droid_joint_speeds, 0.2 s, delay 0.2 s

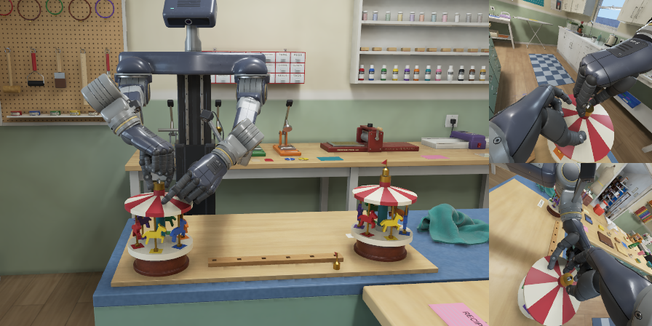R joints -3 83 8 20 29 -89 -68, 687 -76 214, 1 3 -100, 30 95 3, 6, tips 4 32 124, 26 61 126, 7 44 70, -10 40 62, -21 41 56. L joints -15 60 18 45 31 -68 5, 692 -47 186, -13 -74 -66, -98 17 0, 43, tips 20 -7 125, 17 -86 126, 6 -44 70, -10 -41 62, -21 -40 56. Torso joints 633. Base. Camera 1675 20 470, -97 10 -21, 10 99 1

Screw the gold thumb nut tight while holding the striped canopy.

[0.00, 0.00, 0.00, 0.01, 0.00, 0.00, 0.00, 1.00, 0.008, 0.004, -0.005, -0.011, -0.002, 0.000, 0.000, 0.000, 0.000, 0.000, 0.000, 0.000, 0.000, 0.000, 0.000, 0.00, 0.00, 0.00, 0.01, 0.00, 0.00, 0.00, 0.59, 0.000, 0.000, 0.000, 0.000, 0.000, 0.000, 0.000, 0.000, 0.000, 0.000, 0.000, 0.000, 0.000, 0.000, 0.000, 0.000, 0.000, 0.000, 0.00]
